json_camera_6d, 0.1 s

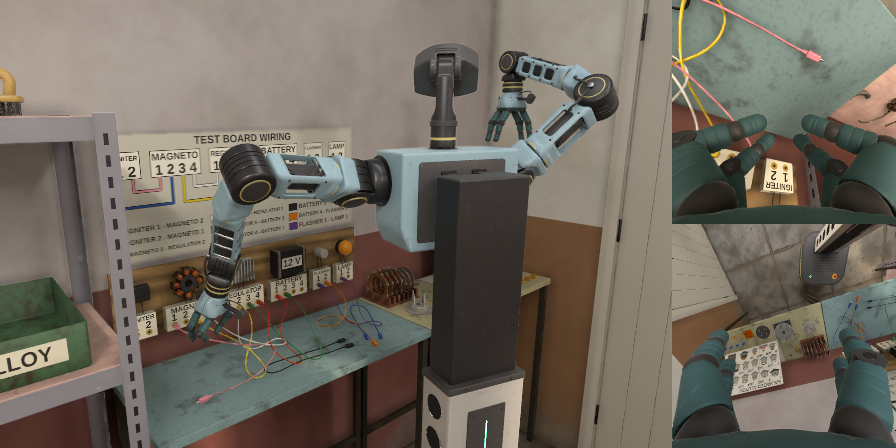R 541 -272 1507, 1 98 22, -93 9 -37, 112, tips 19 -66 131, 19 66 131, -19 66 131, -19 -66 131. L -336 286 1228, -32 89 33, -37 21 -91, 29, tips 19 23 109, 19 -23 109, -19 -18 131, -19 19 131. Base. Camera 692, -1 -98 -22
{"right": {"position": [0.541, -0.272, 1.507], "rotation": [0.378, 0.197, -0.905, -0.926, 0.089, -0.368], "gripper": 0.112, "thumb": [0.019, -0.066, 0.131], "index": [0.019, 0.066, 0.131], "middle": [-0.019, 0.066, 0.131], "ring": [-0.019, -0.066, 0.131]}, "left": {"position": [-0.336, 0.286, 1.228], "rotation": [0.875, 0.409, -0.259, -0.366, 0.208, -0.907], "gripper": 0.029, "thumb": [0.019, 0.023, 0.109], "index": [0.019, -0.023, 0.109], "middle": [-0.019, -0.018, 0.131], "ring": [-0.019, 0.019, 0.131]}, "base": [0.000, 0.000, 0.000]}

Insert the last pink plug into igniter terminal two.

{"right": {"position": [0.540, -0.272, 1.506], "rotation": [0.378, 0.196, -0.905, -0.926, 0.089, -0.368], "gripper": 0.112, "thumb": [0.019, -0.066, 0.131], "index": [0.019, 0.066, 0.131], "middle": [-0.019, 0.066, 0.131], "ring": [-0.019, -0.066, 0.131]}, "left": {"position": [-0.319, 0.292, 1.207], "rotation": [0.940, 0.337, 0.060, -0.017, 0.220, -0.975], "gripper": 0.030, "thumb": [0.019, 0.023, 0.109], "index": [0.019, -0.024, 0.109], "middle": [-0.019, -0.018, 0.132], "ring": [-0.019, 0.019, 0.132]}, "base": [0.000, 0.000, 0.000]}
